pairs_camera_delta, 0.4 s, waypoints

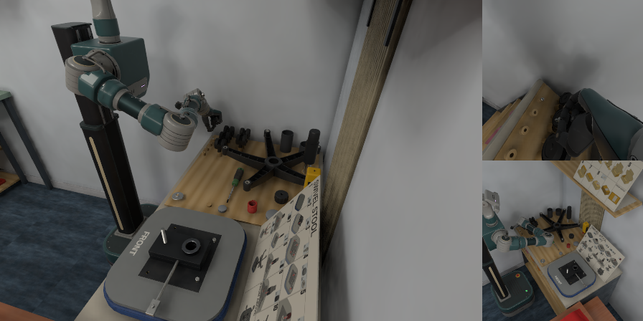R -133 -144 1266, 21 85 49, 32 -53 78, 0, tips 18 36 106, 19 56 108, 6 44 64, -10 41 58, -22 40 53. Base. Camera 1429, 2 -82 -57

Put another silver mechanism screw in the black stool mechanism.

position x=+29 y=-2 z=-94 rotation rx=+0.7 ry=+9.1 rz=+7.1 grip=+1 thumb thumb_x=+0 thumb_y=+3 thumb_z=-1 index index_x=+0 index_y=-3 index_z=-2 middle middle_x=+0 middle_y=+0 middle_z=+0 ring ring_x=+0 ring_y=-1 ring_z=+0 little little_x=+0 little_y=+0 little_z=+0 | base forward=+0 left=+0 turn_left=+0.0
